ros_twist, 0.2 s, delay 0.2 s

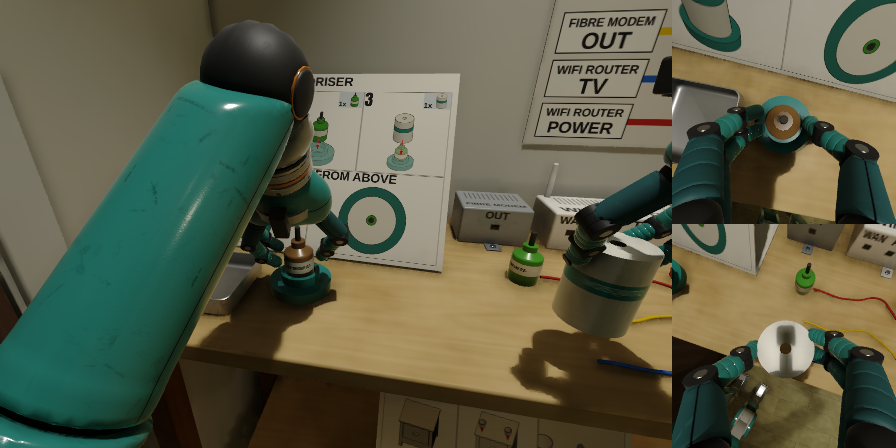R 506 -110 125, 42 24 -88, 51 -86 0, 49, tips 0 -33 145, 12 32 146, -12 35 147. L 518 200 57, 51 16 -85, 30 -95 0, 42, tips 0 30 146, 12 -30 147, -12 -29 147. Head 20 24. Camera 194 31 258, 86 31 -41, 34 -94 0

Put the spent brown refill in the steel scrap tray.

right_twist: {linear: {x: 0.000, y: 0.000, z: 0.000}, angular: {x: 0.00, y: 0.00, z: 0.00}}
right_gripper: {position: 0.034}
right_thumb: {thumb_x: 0.000, thumb_y: 0.000, thumb_z: 0.000}
right_index: {index_x: 0.000, index_y: 0.000, index_z: 0.000}
right_middle: {middle_x: 0.000, middle_y: 0.000, middle_z: 0.000}
left_twist: {linear: {x: 0.000, y: 0.000, z: 0.000}, angular: {x: 0.00, y: 0.00, z: 0.00}}
left_gripper: {position: 0.015}
left_thumb: {thumb_x: 0.000, thumb_y: -0.091, thumb_z: -0.045}
left_index: {index_x: 0.000, index_y: 0.064, index_z: -0.027}
left_middle: {middle_x: 0.000, middle_y: 0.071, middle_z: -0.029}
head: {pan: 0.00, tilt: 0.00}
